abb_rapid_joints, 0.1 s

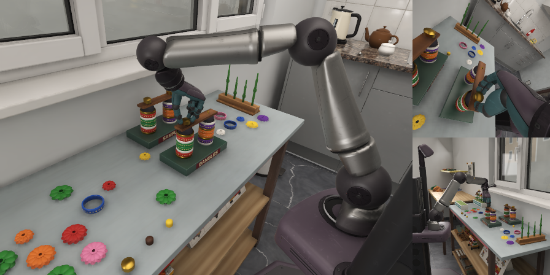R joints -22 36 33 69 -45 107 134, 488 244 162, 1 0 -100, 13 -99 0, 23, tips 13 27 124, 24 65 125, 6 65 125, -10 43 56, -22 42 51. Torso joints 467. Base. Camera -120 596 536, 69 -49 -53, -54 -84 8
MoveAbsJ [-21.9,35.6,33.4,69.2,-45.4,106.8,134.2], vmax, fine, tool0;
g_MoveTo 23.0;
Set_thumb [13.4,26.8,124.4];
Set_index [23.9,64.7,125.2];
Set_middle [5.8,64.8,125.4];
Set_ring [-10.3,42.7,56.0];
Set_little [-22.0,42.0,51.1];
Set_torso [467.3];
Set_base [0.0,0.0,0.0];

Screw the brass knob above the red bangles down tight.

MoveAbsJ [-22.1,35.9,33.4,68.8,-45.5,107.1,134.0], vmax, fine, tool0;
g_MoveTo 30.3;
Set_thumb [13.4,22.8,124.4];
Set_index [23.9,69.7,125.2];
Set_middle [5.8,69.8,125.4];
Set_ring [-10.5,43.0,55.7];
Set_little [-21.6,42.0,51.2];
